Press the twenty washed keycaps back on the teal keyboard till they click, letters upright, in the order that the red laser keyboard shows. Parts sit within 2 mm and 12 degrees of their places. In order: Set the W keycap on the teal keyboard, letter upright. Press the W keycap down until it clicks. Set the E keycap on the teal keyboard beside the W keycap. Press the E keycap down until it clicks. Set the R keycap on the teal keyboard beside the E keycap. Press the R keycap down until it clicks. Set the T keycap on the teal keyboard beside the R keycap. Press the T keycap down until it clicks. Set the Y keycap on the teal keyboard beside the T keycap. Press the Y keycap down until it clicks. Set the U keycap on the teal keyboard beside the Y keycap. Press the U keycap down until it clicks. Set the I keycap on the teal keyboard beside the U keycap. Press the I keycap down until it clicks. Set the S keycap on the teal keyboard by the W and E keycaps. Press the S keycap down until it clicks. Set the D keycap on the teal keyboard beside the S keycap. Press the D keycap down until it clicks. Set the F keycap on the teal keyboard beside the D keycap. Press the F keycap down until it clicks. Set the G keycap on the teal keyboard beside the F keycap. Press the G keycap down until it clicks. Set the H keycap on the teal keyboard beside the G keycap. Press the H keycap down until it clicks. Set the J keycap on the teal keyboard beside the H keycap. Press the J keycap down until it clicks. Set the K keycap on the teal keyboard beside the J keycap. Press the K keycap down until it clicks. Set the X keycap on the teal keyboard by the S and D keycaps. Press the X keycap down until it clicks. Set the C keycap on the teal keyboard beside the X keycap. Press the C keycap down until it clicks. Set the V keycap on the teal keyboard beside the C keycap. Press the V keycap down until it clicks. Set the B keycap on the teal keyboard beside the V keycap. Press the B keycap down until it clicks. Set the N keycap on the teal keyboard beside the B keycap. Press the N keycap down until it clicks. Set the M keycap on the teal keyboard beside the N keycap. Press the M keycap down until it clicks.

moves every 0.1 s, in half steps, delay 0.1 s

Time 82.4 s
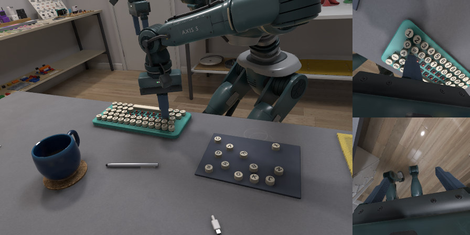C531 R460554496501600500458500591110e457511570 L482589396499600499400499497000e550517369

L500528500
L500534500
hold
L503522499
L501502498
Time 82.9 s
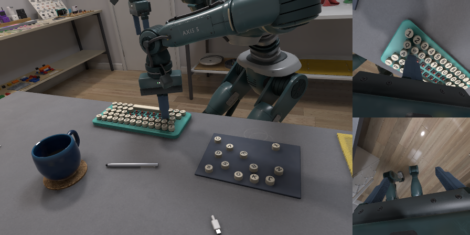C531 R460554496500600500458500591110e457511570 L482590396498600499400498496000e550518369

L500492500
L500490500
L502494501
hold
hold
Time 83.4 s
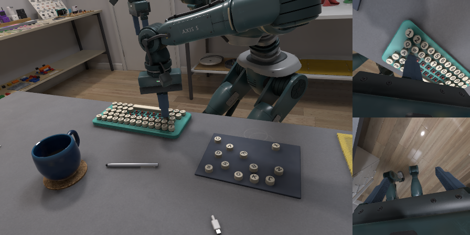C531 R460554496501600500458500591110e457511570 L482588396499600499400499497000e550518369

L504494495500498500523
L510490489500494500500
L521486475500488500500e528490492
L531486462500480500500e539492490
L545488445500472500500e562498484
L556492430500466500500e575504484
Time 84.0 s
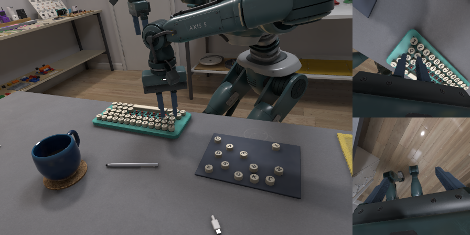C531 R460554496501600500458500591110e457510570 L486586391499600499401499488023e556516367

L566496419500462500500
L569502417501460498500
L568506419501458498500
L563512424500462500500
L553516435500468500500
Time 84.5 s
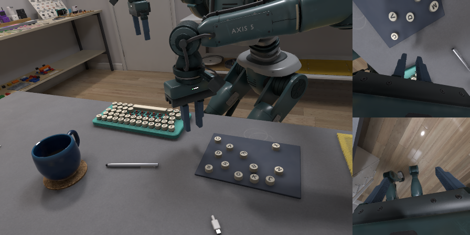C531 R460554496501600500458500591110e457511570 L503585371500600499411499454023e577520364

L545518447498474499500
L532516460498480499500
L524514470500486500500
L514510483500492500500
L508508490500496500500
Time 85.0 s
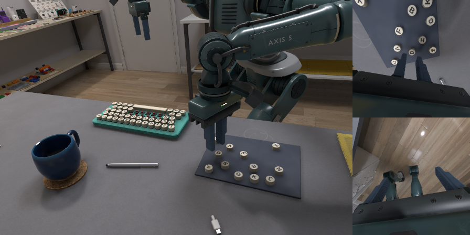C531 R460554496501600500458500591110e457511570 L514589358499600499423499436023e588524364

hold
hold
hold
L499508502
L500514500499500497500
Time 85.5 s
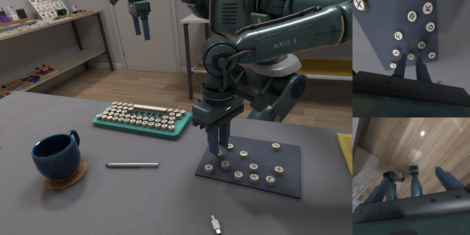C531 R460554496501600500458500591110e457511570 L515590356499600499425499434023e589524364

L500518500
L498516499
hold
hold
hold
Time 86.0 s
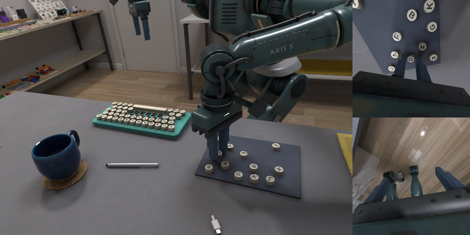C531 R460554496501600500458500591110e457511570 L515594356501600499425500434023e588525364

L500500500502500501477
hold
hold
hold
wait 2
L502484501
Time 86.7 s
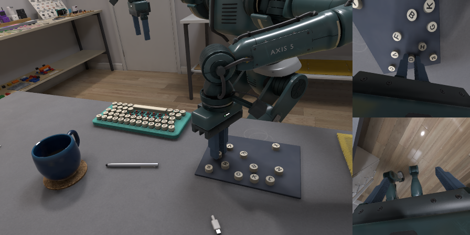C531 R460554496501600500458500591110e457511570 L515594356500600499425500434015e588525364

L500470500
L496462505500508500500
L491464510498518499500
L484468518498534499500e485484499
L477474524500548500500e484480499
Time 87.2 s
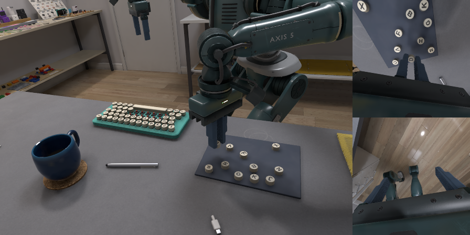C531 R460554496501600500458500591110e457511570 L514586358500600499419500441015e588524364

L473482531500562500500
L469490536500572500500
L466496539500578500500
L464500539502580501500
L462500540502582501500
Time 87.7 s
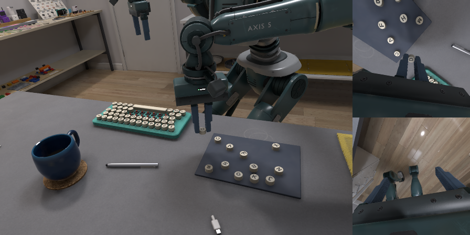C531 R460554496501600500458500591110e457511570 L506583367500600499400500500015e581520364

L462500540500584500500e458488501
L464500541499584502500e457486503
L464500541499582502500
L465500541500582500500
L464500541500584500500
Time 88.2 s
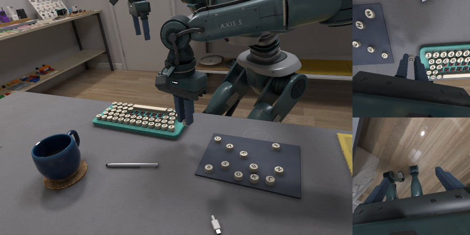C531 R460554496500600500458500591110e457510570 L496583378499600499427500569015e570518364

L462500540500584500500
L464500541500582500500e453492510
L464502541500582500500e452490512
L464502541500582500500e454494512
L467504538500578500500e454502512
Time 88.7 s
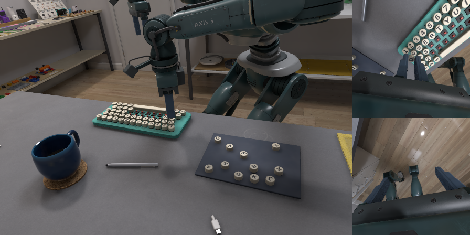C531 R460554496501600500458500591110e457511570 L486583389499600499495501600015e558516366

L468506534500572500500e460500512
L474510529500562500500
L477512524500550500500
L483510520500538500500
L489508515500526500500
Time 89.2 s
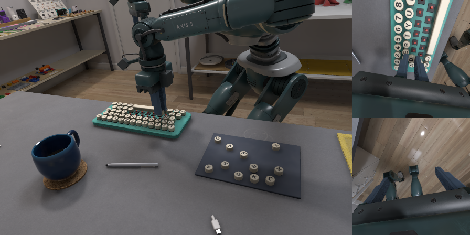C531 R460554496501600500458500591110e457511570 L479585397500600500550500586015e548517369

L493506508500516500500
L497504503500510500500
hold
L500500500
hold
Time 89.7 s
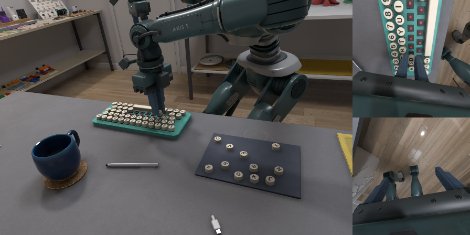C531 R460554496501600500458500591110e457511570 L477586398500600499560500580015e545518370

hold
L498508499500498500500
L497514501
L499516502500498500500
L500512500
hold
L500502500
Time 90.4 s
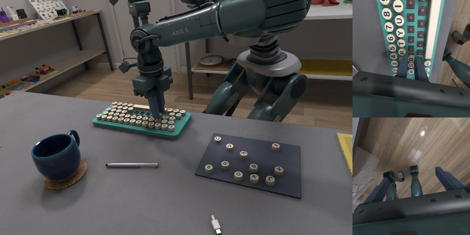C531 R460554496501600500458500591110e457511570 L477589399500600500559500581015e545519370

hold
hold
L500500500500500500510
L500500500500500500506
hold
hold
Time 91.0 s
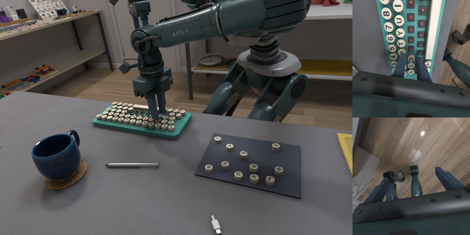C531 R460554496501600500458500591110e457511570 L477589399500600499559501581021e545519370

hold
L500498500
L500494500
hold
hold
hold
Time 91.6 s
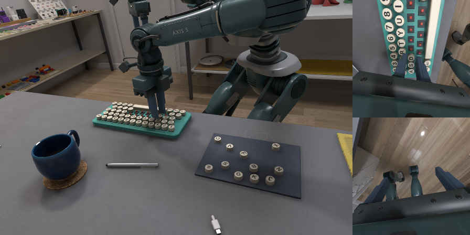C531 R460554496501600500458500591110e457511570 L477589399500600500559501581021e545519370

L500500500500500500478
hold
hold
hold
hold
hold
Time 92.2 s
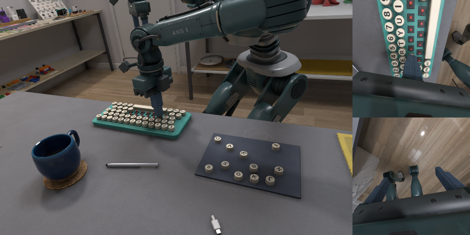C531 R460554496501600500458500591110e457511570 L477589399500600500559501581000e545519370

L501502498
L501508498
L501516498
L500522500
L502532501
L502534501
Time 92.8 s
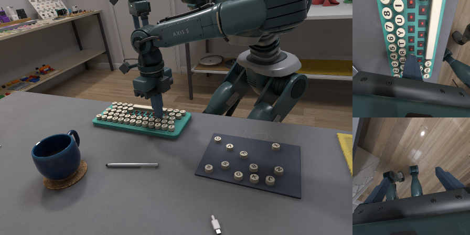C531 R460554496500600500458500591110e457511570 L477589398499600499559501581000e545519370

L502528501
L502512501
L502494501e502490501
L500492500
L500492500
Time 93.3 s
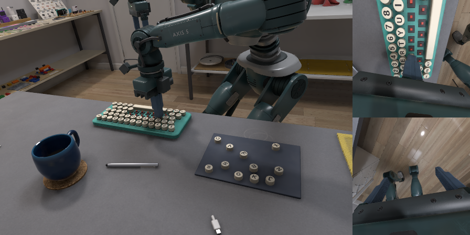C531 R460554496501600500458500591110e457511570 L477589398500600499559500581000e545519370

hold
hold
L503494497500494500523
L509488492500488500500
L520484483500474500500
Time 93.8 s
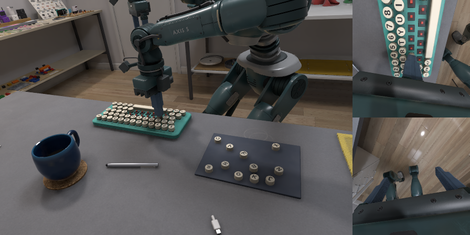C531 R460554496501600500458500591110e457511570 L477588398500600499557500582000e545518370

L530486474500460500500
L541488463500444500500
L552492456500432500500
L560494450500420500500e573498482
L566496446500414500500e578498486
